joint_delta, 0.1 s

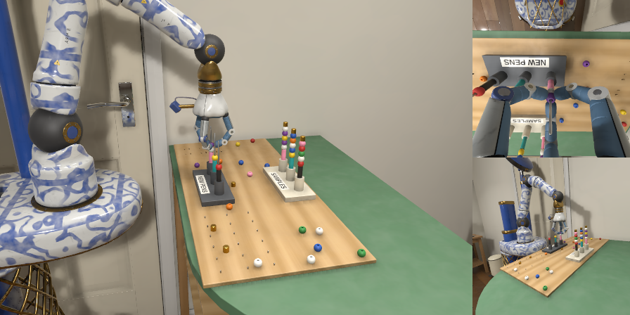R joints -49 11 -46 119 10 54 -62, 421 51 100, 0 0 -100, 49 87 0, 12, tips 0 -14 133, 12 7 133, -12 7 133. Torso joints 488. Base. Camera 275 -876 446, 21 90 -37, 97 -22 1

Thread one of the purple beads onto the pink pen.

R501501500501501499499504t500498500i502501499m498501499 B500500500
